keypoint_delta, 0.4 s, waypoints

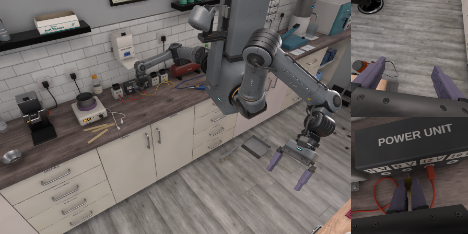R -317 1004 1497, -32 82 48, 83 0 55, 13. L 355 660 449, -50 74 -46, -55 14 82, 94. Base. Camera 1047, -1 65 76, 100 2 0

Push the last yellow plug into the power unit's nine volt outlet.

R493500512509499507488499493 B500500500
